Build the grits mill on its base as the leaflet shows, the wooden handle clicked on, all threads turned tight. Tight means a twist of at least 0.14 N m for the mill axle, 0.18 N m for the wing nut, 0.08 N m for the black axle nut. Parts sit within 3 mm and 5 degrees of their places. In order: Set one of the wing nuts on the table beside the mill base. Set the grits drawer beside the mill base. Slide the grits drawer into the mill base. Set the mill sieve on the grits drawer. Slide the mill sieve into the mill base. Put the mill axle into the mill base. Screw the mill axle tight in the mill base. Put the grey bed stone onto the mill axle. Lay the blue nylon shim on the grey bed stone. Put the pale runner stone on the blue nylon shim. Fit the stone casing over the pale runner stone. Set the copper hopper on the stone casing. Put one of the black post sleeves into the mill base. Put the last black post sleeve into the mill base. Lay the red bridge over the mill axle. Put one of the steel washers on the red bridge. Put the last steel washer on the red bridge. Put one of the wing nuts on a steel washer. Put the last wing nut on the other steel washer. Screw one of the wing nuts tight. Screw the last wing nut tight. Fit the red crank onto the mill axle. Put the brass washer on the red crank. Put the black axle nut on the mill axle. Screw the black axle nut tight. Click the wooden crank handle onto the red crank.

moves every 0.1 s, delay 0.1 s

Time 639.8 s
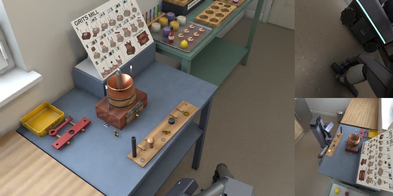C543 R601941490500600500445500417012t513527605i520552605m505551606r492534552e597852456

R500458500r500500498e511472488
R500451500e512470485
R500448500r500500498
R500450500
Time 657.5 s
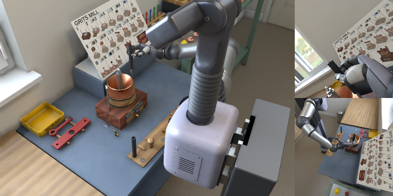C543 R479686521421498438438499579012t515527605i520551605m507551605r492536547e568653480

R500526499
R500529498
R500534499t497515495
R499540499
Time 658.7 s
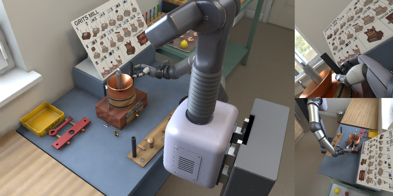C543 R479715521421499438438499579013t514526605i520551605m506551605r492536547e552666483

Rt500497500i500504500m500503500
R500499499t500496500i500504500m500504500
Rt499495499i500504500m500506500r500499504
Rt499497499i500503500
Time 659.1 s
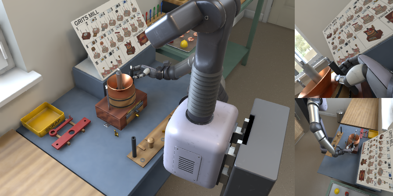C543 R479716521421499438438499579019t514523605i520555605m506554605r492536547e552667483

Rt499498500m499503500r500499504
Rr500499505
Rm499500500
Rt500501500
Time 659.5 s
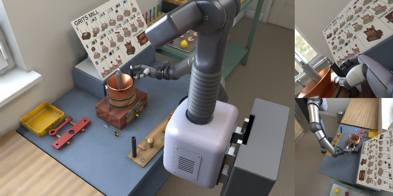C543 R479716521422499438438499578027t513519604i520558605m506559605r492534552e551667483

Rt500501500r500500502
hold
hold
hold
R506499504
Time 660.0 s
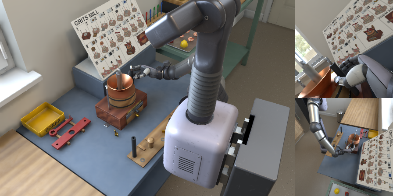C543 R479716521422499438438499578026t513520605i520558605m505559605r492534556e551667483

R513498510
R519495514
R520489515
R516481509501498499500
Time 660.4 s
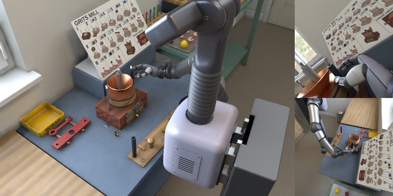C543 R482715524422499438438499578026t513520605i520558605m505559605r492534556e551668482

R513475501502496498500t500496500i500505500m500504500
R512477492504492496500
R515483484506487493500
R520489476509481491500
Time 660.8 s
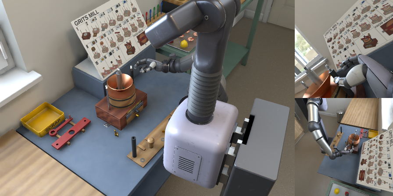C543 R487709525424502435435499576031t513518605i520561605m505562605r492534556e555663483

R525492470512475489500
R527494462516469488500
R525495454520465487500
R516498445523462488500
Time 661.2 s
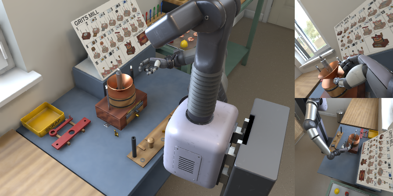C543 R494707517442517421419499559034t513516605i520563605m505563605r492534556e560658482

R505501439526460490500
R491505432527459493500
R479509428528459496500
R471511424528459499500
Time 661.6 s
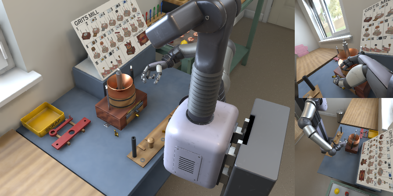C543 R499708498481544412402499521034t513516605i520563605m505563605r492534556e566654481

R468512422528459502500
R469511424528459505500
R472510427527459508500
R476508433526459511500
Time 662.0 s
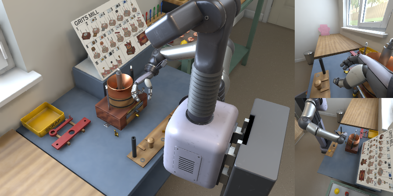C543 R491713475517568429403500476034t513516605i520563605m505563605r492534556e564653482

R480507438524460514500
R485504445522460517500
R489503450520460519500e478502504
R493501454518460521500e481504503
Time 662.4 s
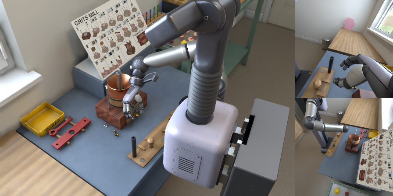C543 R484716456531587461423500437034t513516605i520563605m505563605r492534556e556653484

R496500457515460522500
R497499462512461522500
R498499466510464522500
R499501472507470519500
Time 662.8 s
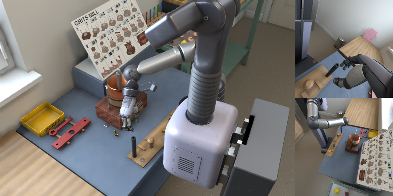C543 R482717443520597490457499410034t513516605i520563605m505563605r492534556e550654485

R500503477504476516500
R500508484502484510500
R500512490501490506500
R500511495
